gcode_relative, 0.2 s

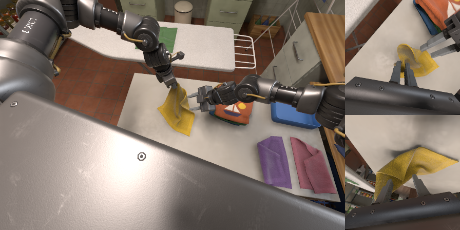R 496 72 889, 1 65 -76, -81 -44 -39, 52. L 523 178 950, 21 -24 -95, -75 -66 0, 11. Base. Camera 108 22 1530, 41 16 -90, 36 -93 0

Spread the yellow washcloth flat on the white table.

T1 G91 G1 X-2.5 Y9.8 Z-3.3 A3.7 B-3.0 C-0.3 S52.2
T2 G91 G1 X0.0 Y0.0 Z0.0 A0.0 B0.0 C0.0 S6.0
